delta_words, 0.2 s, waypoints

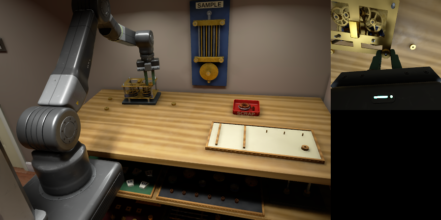R -115 467 1183, 0 100 0, 100 0 2, 22. Base. Camera 592, -4 47 88, 100 8 0

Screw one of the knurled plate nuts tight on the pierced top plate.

R down 1 cw 1 close 22 B500500500
